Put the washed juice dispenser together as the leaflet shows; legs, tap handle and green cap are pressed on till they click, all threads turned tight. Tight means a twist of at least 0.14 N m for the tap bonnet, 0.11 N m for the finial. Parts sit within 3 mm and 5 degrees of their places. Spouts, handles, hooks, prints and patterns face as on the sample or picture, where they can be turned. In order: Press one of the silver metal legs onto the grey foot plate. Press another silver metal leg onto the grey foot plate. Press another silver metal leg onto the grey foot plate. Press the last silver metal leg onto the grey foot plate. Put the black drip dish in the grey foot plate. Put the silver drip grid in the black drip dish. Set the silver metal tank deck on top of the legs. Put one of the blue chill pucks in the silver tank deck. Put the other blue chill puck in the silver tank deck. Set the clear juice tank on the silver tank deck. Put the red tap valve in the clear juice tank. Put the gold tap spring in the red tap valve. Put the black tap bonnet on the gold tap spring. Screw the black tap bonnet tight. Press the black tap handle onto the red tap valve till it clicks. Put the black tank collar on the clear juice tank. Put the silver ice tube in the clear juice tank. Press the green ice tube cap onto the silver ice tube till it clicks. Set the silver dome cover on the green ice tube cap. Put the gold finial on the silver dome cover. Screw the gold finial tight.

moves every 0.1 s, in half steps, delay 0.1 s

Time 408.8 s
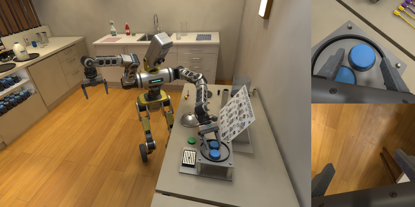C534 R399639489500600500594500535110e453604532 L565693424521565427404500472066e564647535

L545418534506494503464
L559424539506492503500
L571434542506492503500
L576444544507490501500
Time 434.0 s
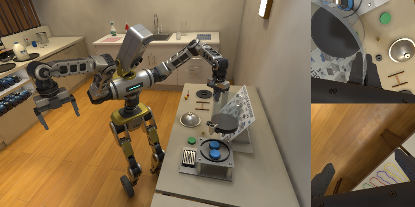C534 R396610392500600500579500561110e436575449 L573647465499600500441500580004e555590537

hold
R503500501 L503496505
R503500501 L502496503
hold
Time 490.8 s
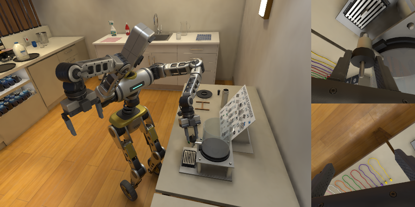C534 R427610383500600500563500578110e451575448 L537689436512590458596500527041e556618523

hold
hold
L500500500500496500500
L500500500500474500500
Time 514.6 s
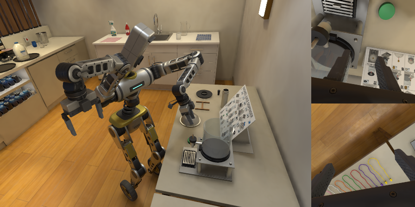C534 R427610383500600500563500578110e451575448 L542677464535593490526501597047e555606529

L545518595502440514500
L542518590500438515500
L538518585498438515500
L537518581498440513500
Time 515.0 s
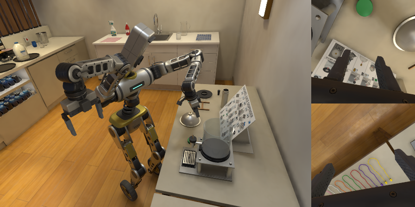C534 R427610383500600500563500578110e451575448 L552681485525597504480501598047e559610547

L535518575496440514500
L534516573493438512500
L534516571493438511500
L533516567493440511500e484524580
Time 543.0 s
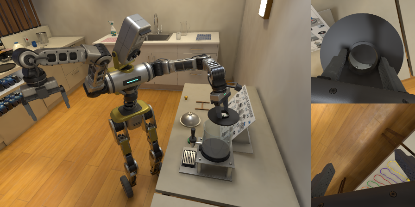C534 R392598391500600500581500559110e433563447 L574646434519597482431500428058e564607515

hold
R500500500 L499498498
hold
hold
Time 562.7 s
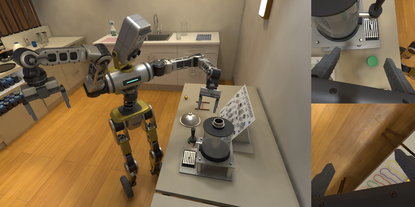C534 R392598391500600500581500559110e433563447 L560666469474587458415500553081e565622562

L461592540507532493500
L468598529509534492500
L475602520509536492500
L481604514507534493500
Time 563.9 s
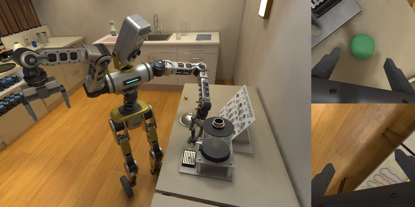C534 R392598391500600500581500559110e433563448 L548720479469594485456500590081e567635552

L500502500
hold
hold
L497506499
L493516497
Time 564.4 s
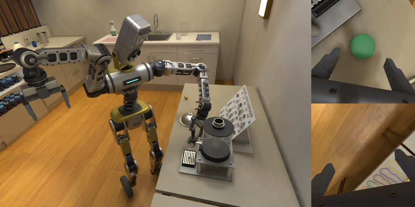C534 R392598391500600500581500559110e433563447 L548721479469594486457500590081e567636551

L490530495
L489540493
L487544494
L487540494
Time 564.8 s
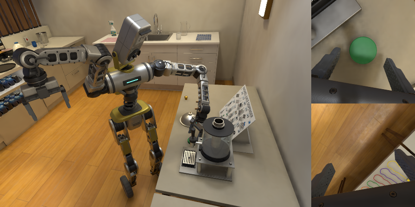C534 R392598391500600500581500559110e433563447 L546727478469594486457500590081e566639548

L490528495
L495516496499498498500
L497508499
hold
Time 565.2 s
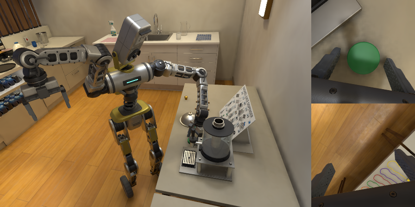C534 R392598391500600500581500559110e433563447 L544733477469594485456500590081e566642545

hold
L500500500500500500460
L500500500500500500460
L500500500500500500460
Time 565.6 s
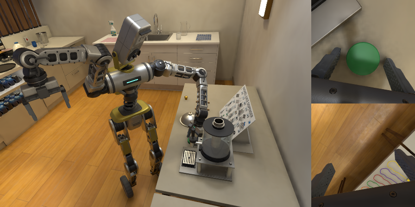C534 R392598391500600500581500559110e433563447 L543734477470594485456500590066e566642545

L500500500500500500490
L500500500500500500490
L500500500500500500490
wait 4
L500490500
L500478500
L500458500
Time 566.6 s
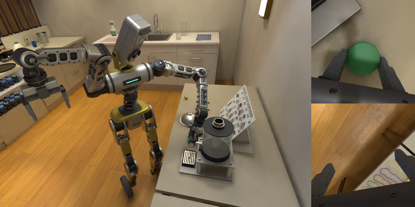C534 R392598391500600500581500559110e433563447 L543733477470594485456500590056e566642546

L499438498500496500500
L501418497500490500500
L501406497501486502500
L501398497501482502500
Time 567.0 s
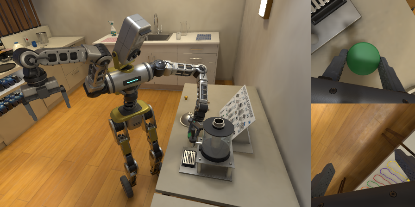C534 R392598391500600500581500559110e433563447 L543720477471594484453501588056e567636550

L501396495500478500500
L500396493500474500500
L501396490501472502500
L503396486501472502500
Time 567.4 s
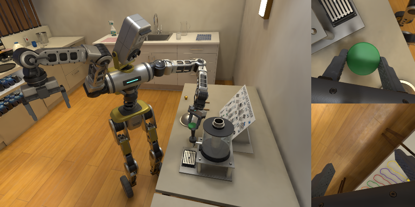C534 R392598391500600500581500559110e433563447 L544697476474594479439501579056e566629557

L503396482500472500500e502476503
L504398476500470500500e505476492
L506400471500470500500
L510406459500470500500
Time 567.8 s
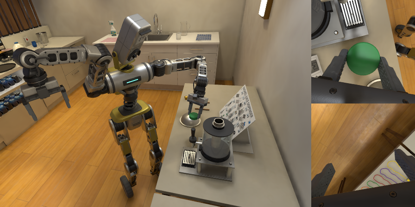C534 R392598391500600500581500559110e433563447 L544674472479594474423500564056e566623558

L517414447500472500500
L527426432500474500500
L535438423500474500500
L543450417500476500500e503480421
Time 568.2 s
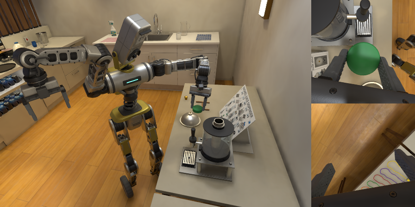C534 R392598391500600500581500559110e433563448 L548655461485594470411500546056e569621546

L552458419499478498500e498476424
L556464426497482499500
L555468433497486499500
L549480446499490498500
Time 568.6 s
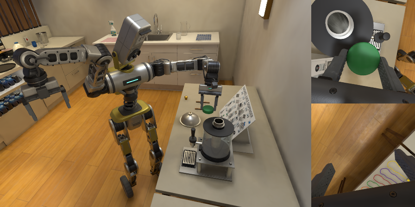C534 R392598391500600500581500559110e433563448 L559645443489594468405500530056e569616529

L540496462501494497500
L525508475499496498500
L512512488
L504508495
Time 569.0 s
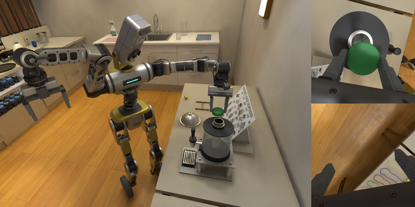C534 R392598391500600500581500559110e433563448 L567643434492594467403500525056e567615520

L502502499
hold
hold
L498502492
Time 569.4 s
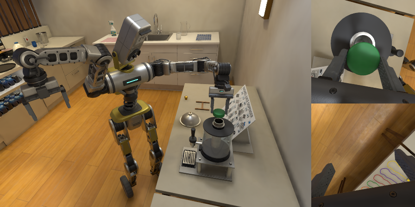C534 R392598391500600500581500559110e433563448 L568644434492594467403501525056e567615520

L497506483
L497514476
L498520473
L498522482
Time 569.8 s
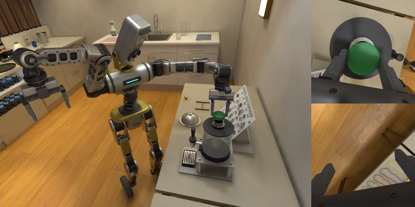C534 R392598391500600500581500559110e433563447 L567646430492594467403500525056e566615517

L499522494
L499518498
L500514500
hold
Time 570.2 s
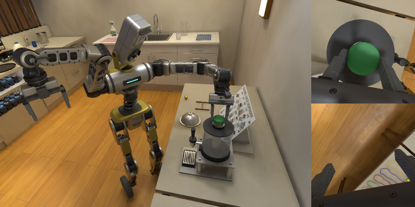C534 R392598391500600500581500559110e433563447 L567650428492594467403501525056e566617516

hold
hold
L500506500
L500512500
L500516500
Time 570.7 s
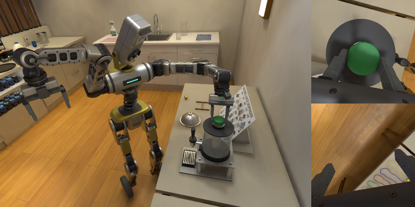C534 R392598391500600500581500559110e433563447 L567651428492594467403501525056e566618516

L500516500
L500518500
L501526502
L501530502
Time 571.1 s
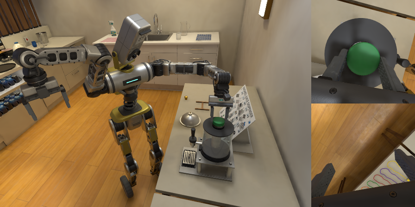C534 R392598392500600500581500559110e433563447 L567653428492594466403501525056e566619517

L501534502
hold
L501534502
hold
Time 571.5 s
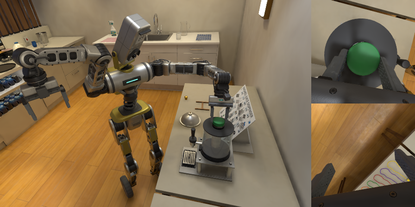C534 R392598392500600500581500559110e433563447 L567653428492593464403501525056e566619517

hold
L501526502
L501516502
L501508502
L501500502504500500519
hold
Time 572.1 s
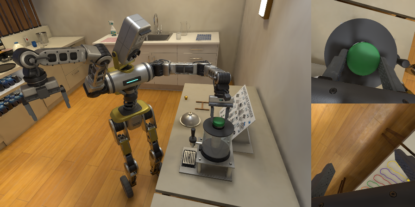C534 R392598391500600500581500559110e433563447 L567653428492593465403500525056e566619517

L498498501
hold
L500498500
L502490503
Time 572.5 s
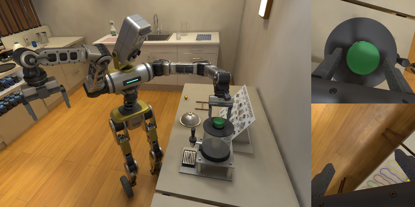C534 R392598391500600500581500559110e433563447 L567653428492594467403500525075e566619516

L502480508
L502468522
L499466540502502499500
L494490567504506500500
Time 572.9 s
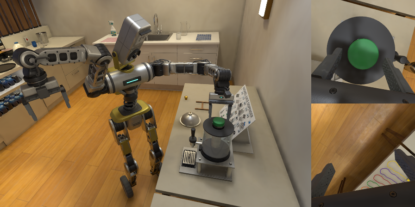C534 R392598391500600500581500559110e433563447 L567649431492594467403500525075e566617518

L488520587504508500500
L485538598506510499500
L484546601508512498476
L483550599511514498500
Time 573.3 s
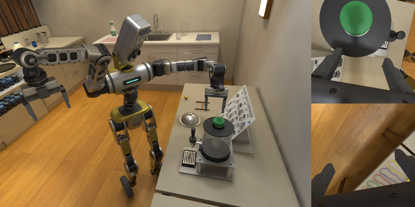C534 R392598391500600500581500559110e433563447 L565651448491595470405501530075e569619534

L483552599511516498500
L483554599511516495500
L483556599511518495500
L482556598511518495500
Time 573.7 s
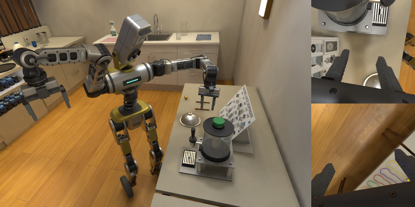C534 R392598391500600500581500559110e433563447 L562662470491597478409501541051e568622553

L484556597511518495500
L484556597511518495500
L484556597511518495500
L486556595510516494500
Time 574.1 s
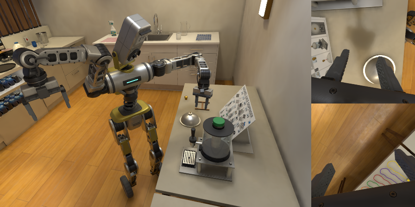C534 R392598391500600500581500559110e433563447 L558674492493599487415501553051e562621571

L486558595510516494500e457486568
L485558594509516495500
L485558591506514494500
L487560586507510496500
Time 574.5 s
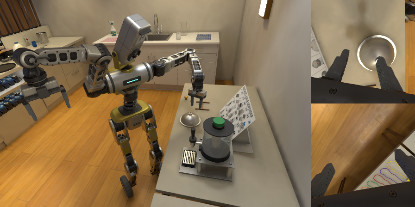C534 R392598391500600500581500559110e433563447 L555687513496600495422500563051e552617586

L488558576507508496500
L490552560505508497500
L494544544503506498500e485494514
L497534525
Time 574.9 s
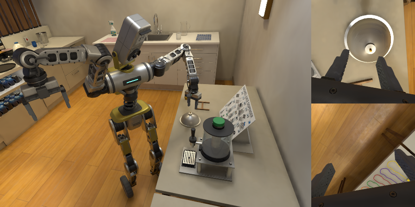C534 R392598391500600500581500559110e433563447 L552700529499600499427500569051e544612593

L499522510
L499510503
hold
L500500500
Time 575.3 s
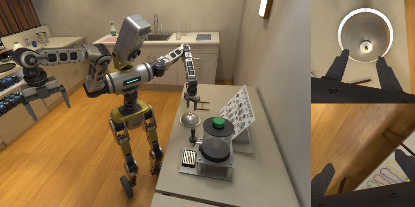C534 R392598391500600500581500559110e433563447 L551705533500600500428500570051e543612594

hold
L500502500
L498508501
L497516502
L494530501
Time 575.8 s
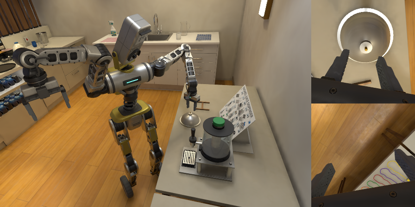C534 R392598391500600500581500559110e433563447 L551706533500600500428500570051e544612593

L492542502
L492546502
L496542500
L497530499
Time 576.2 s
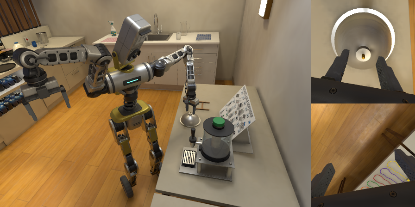C534 R392598391500600500581500559110e433563447 L549715533500600500428500570051e548614590

L500520500
hold
L501502502
L500500500499500498460
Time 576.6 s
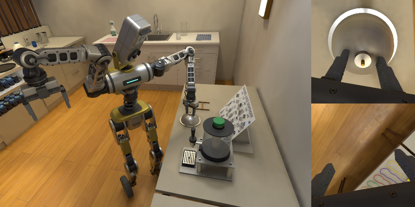C534 R392598391500600500581500559110e433563447 L549719533500600500428500569051e551616587

L500500500499500498460
L500500500500500500460
L500500500500500500473
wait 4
L500490500
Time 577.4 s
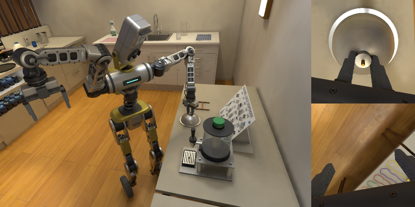C534 R392598391500600500581500559110e433563447 L549719533500600500428501570027e550616587

L500476500
L500456500
L500436496e467486530
L503416486500496500500e466486528
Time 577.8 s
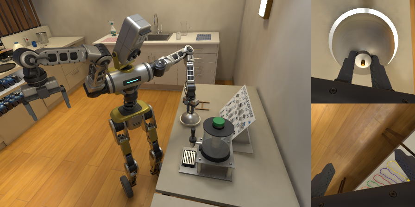C534 R392598391500600500581500559110e433563447 L549714533500600500428501569027e548613590

L505406474500494500500e475492520
L508404463500492500500e490506506
L510408452500492500500e509518495
L512412443500490500500
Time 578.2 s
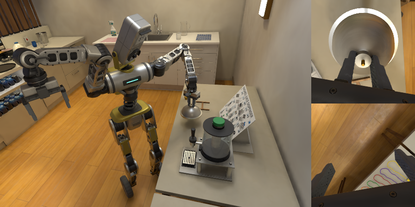C534 R392598391500600500581500559110e433563448 L550694528500600500425500566027e542612595

L514414438500488500500
L514416435500486500500
L514420431500484500500
L515422428500484500500
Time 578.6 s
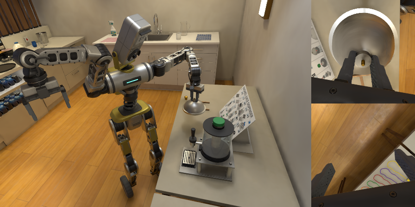C534 R392598391500600500581500559110e433563448 L553675515500600500420500560027e551616587

L515424428500482500500
L513426426500480500500
L512426424499478498500
L513428422499478498500
